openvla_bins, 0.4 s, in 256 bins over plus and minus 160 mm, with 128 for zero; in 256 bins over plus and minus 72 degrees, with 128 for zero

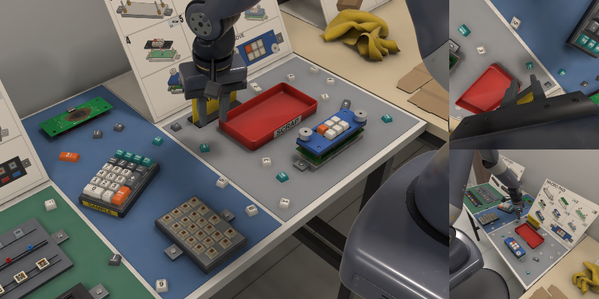R -22 -62 980, -2 68 73, -96 20 -21, 28. Base. Camera 1477, 0 -75 -66

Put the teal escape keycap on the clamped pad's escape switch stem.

118 145 142 129 131 130 64 128 128 128
